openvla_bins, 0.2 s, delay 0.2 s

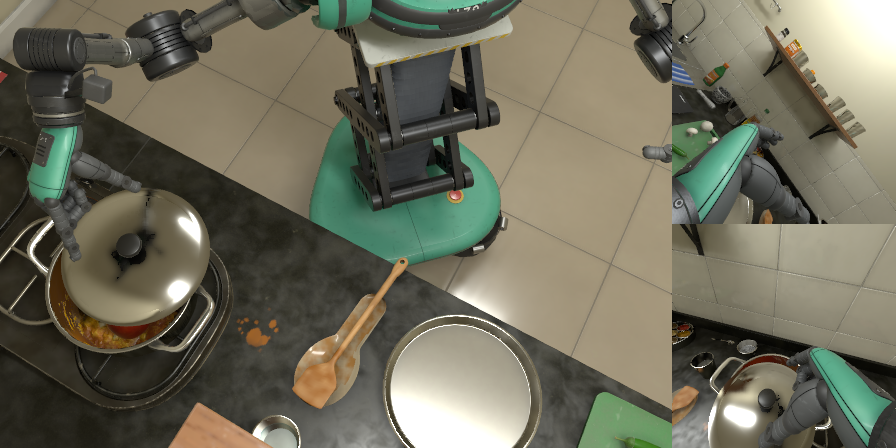R -306 -7 881, 39 59 71, -56 76 -33, 72, tips 15 -12 123, 15 106 124, 6 44 74, -10 40 66, -21 39 60. L 400 -35 791, -97 20 -14, -24 -88 40, 96, tips 15 12 123, 21 -106 124, 4 -106 125, -13 -107 122, -28 -104 102. Camera 1939, 0 -40 -92

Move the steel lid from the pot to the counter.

129 133 135 128 128 128 166 128 134 130 128 122 129 128 128 128 128 128 128 128 128 128 128 128 128 128 128 128 255 128 128 128 128 128 128 128 128 128 128 128 128 128 128 128
